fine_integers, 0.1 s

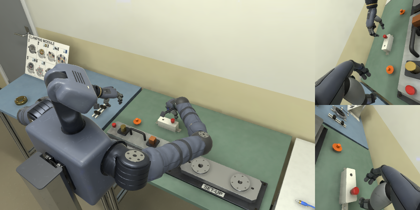R 653 22 972, 20 3 -98, 44 89 12, 42, tips 15 18 124, 24 75 125, 6 76 125, -10 40 66, -21 39 59. L 486 302 1045, 26 19 -95, -83 55 -12, 43, tips 15 -18 124, 24 -76 125, 6 -76 126, -9 -40 66, -21 -39 60. Camera -287 -642 2078, 58 47 -67, 59 -80 -6
65292,2244,97169,6801,28658,1079,4218,1482,1837,12441,2386,7520,12549,614,7590,12496,-994,4022,6565,-2098,3917,5942,48562,30178,104542,-13569,24691,617,4307,1519,-1776,12437,2353,-7579,12545,594,-7586,12581,-946,-3984,6576,-2089,-3879,5983

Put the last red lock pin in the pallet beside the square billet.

65383,2799,96251,6794,28639,1134,4250,1489,1798,12442,2388,7507,12550,611,7644,12494,-997,4022,6579,-2137,3910,5881,49316,30505,105331,-13699,24452,783,4527,1528,-1648,12437,2367,-7675,12544,592,-7683,12578,-950,-4022,6493,-2067,-3872,5991
